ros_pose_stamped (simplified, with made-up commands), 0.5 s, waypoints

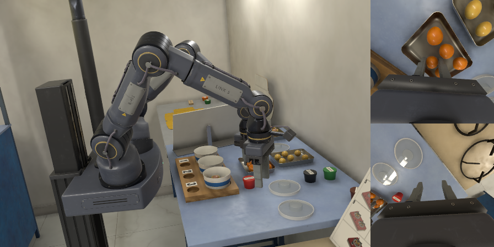R 502 -319 991, 1 1 -100, -50 -86 -1, 49. L 528 59 875, 0 0 -100, 76 -64 0, 31. Base. Camera 329 -1271 1472, -3 96 -29, 99 0 -11
right_pose: {position: {x: 0.5023, y: -0.3187, z: 0.9912}, orientation: {x: -0.966, y: 0.260, z: -0.002, w: 0.003}}
right_gripper: {position: 0.0493}
left_pose: {position: {x: 0.5285, y: 0.0588, z: 0.8750}, orientation: {x: -0.907, y: -0.422, z: -0.003, w: 0.001}}
left_gripper: {position: 0.0311}
base: {forward: 0.0000, left: 0.0000, turn_left: 0.000}

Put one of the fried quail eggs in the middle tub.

right_pose: {position: {x: 0.5024, y: -0.3186, z: 0.9912}, orientation: {x: -0.966, y: 0.260, z: -0.002, w: 0.003}}
left_pose: {position: {x: 0.4784, y: 0.0544, z: 0.9453}, orientation: {x: -0.919, y: -0.394, z: -0.002, w: 0.001}}
left_gripper: {position: 0.0292}
base: {forward: 0.0001, left: -0.0001, turn_left: 0.000}
